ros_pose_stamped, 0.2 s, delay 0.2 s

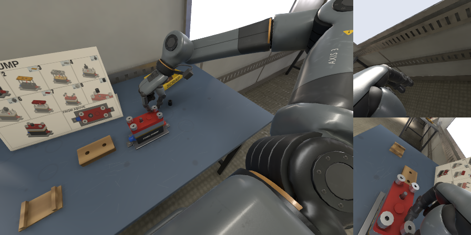R 476 -160 937, -1 0 -100, 18 98 0, 5, tips 15 32 123, 25 62 125, 6 45 64, -14 43 57. L 313 566 1011, 0 1 -100, -70 -71 -1, 96, tips 17 13 122, 29 -106 123, 6 -107 125, -18 -107 121. Base. Camera 117 -41 1285, 57 -35 -74, -52 -85 0
right_pose: {position: {x: 0.4757, y: -0.1598, z: 0.9375}, orientation: {x: -0.089, y: -0.996, z: 0.002, w: 0.005}}
right_gripper: {position: 0.0052}
right_thumb: {thumb_x: 0.0154, thumb_y: 0.0317, thumb_z: 0.1230}
right_index: {index_x: 0.0248, index_y: 0.0617, index_z: 0.1247}
right_middle: {middle_x: 0.0056, middle_y: 0.0452, middle_z: 0.0636}
right_ring: {ring_x: -0.0136, ring_y: 0.0431, ring_z: 0.0566}
left_pose: {position: {x: 0.3127, y: 0.5663, z: 1.0109}, orientation: {x: -0.925, y: 0.379, z: 0.001, w: 0.004}}
left_gripper: {position: 0.0960}
left_thumb: {thumb_x: 0.0169, thumb_y: 0.0127, thumb_z: 0.1220}
left_index: {index_x: 0.0291, index_y: -0.1060, index_z: 0.1235}
left_middle: {middle_x: 0.0056, middle_y: -0.1069, middle_z: 0.1246}
left_ring: {ring_x: -0.0180, ring_y: -0.1070, ring_z: 0.1210}
base: {forward: 0.0000, left: 0.0000, turn_left: 0.000}

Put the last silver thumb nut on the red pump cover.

right_pose: {position: {x: 0.4754, y: -0.1602, z: 0.9385}, orientation: {x: -0.123, y: -0.992, z: 0.000, w: 0.002}}
right_gripper: {position: 0.0094}
right_thumb: {thumb_x: 0.0149, thumb_y: 0.0278, thumb_z: 0.1232}
right_index: {index_x: 0.0250, index_y: 0.0646, index_z: 0.1250}
right_middle: {middle_x: 0.0056, middle_y: 0.0452, middle_z: 0.0635}
right_ring: {ring_x: -0.0134, ring_y: 0.0427, ring_z: 0.0566}
left_pose: {position: {x: 0.3124, y: 0.5663, z: 1.0107}, orientation: {x: -0.925, y: 0.379, z: 0.001, w: 0.005}}
base: {forward: -0.0001, left: 0.0000, turn_left: 0.000}
